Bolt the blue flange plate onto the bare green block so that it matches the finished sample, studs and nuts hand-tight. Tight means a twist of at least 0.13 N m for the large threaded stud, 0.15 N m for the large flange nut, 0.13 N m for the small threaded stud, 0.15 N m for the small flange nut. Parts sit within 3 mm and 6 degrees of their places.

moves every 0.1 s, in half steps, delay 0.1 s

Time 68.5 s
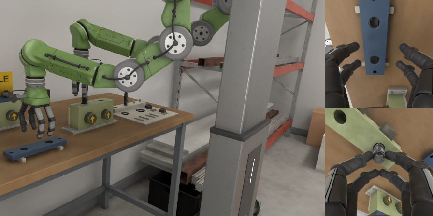C514 R417569551500600500502500400019t519483646i518518646m482507643r482493643e494516556 L397588486500600500418500557070t518544647i518458647m482458647r482543647e475534481

R511498517500620500500
R515498516500622502500t501508497i499488496m500498499r500502499
R518498512500620502500
R519498508498620500500
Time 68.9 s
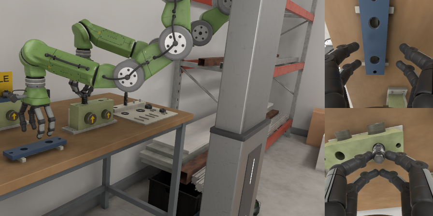C514 R418569554500600500424500436019t518483646i518518646m482507644r482493643e495518557 L397588486500600500418500557070t518544647i518458647m482458647r482543647e475534481

R520498502498620500500
R520498500500618500500
R519498498500602500500
R515498497500580500500
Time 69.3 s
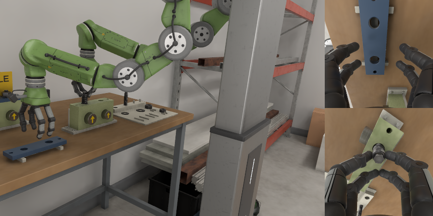C514 R422569555499600500401499517019t519483646i518518646m482507643r482493643e498522558 L397588486500600500418500557070t518544647i518458647m482458647r482543647e474534481

R509498498498544500500
hold
R504498501500502500500
hold
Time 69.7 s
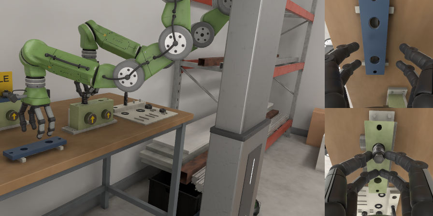C514 R423569555500600499415500552019t519483646i518518646m482507643r482493643e499524557 L398588486500600500418500557070t518544647i518458647m482458647r482543647e474534481

hold
R502498500500492500500t500506498i500492497m500499499r500501499
R500498502500480500500t500502499i500497499m500499500r500501500
R495498503500444500500t500499500i500501500m500501500r500499500
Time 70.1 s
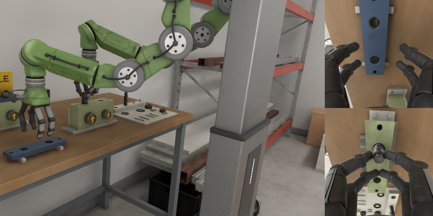C514 R423569555500600500413500549019t519483646i518518646m482507643r482493643e499523557 L397588486500600500418500557070t518544647i518458647m482458647r482543647e474534481

R491498504500408500500t500499500i500501500
R487498501500390500500t500498500i500502500m500502500r500498500
R486498499500384500500t500498500i500502500m500503500r500497500
R487498495500384500500t500496500i500503500m500504500r500496500
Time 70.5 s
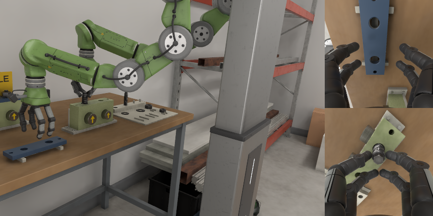C514 R420569555500600500401500484023t519481647i518520646m482508643r482491643e497521558 L398588486500600500418500557070t518544647i518458647m482458647r482543647e474534481

R487496493500384502500t500498500i500501500m500505501r500495501
R492498490500384502500m500508502r500492502
R495498487500384502500m500508503r500492503
R497498483500386500500m500507502r500493502
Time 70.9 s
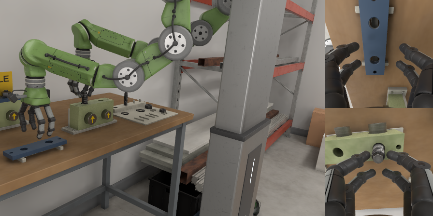C514 R417569553500600500447500415028t519478647i518521647m482515645r482485645e494517557 L397588486500600500418500557070t518544647i518458647m482458647r482543647e474534481

R499496484502386500500m500505501
R503498484502384502500
R507498485500384502500
R513500486500384500500r500499500
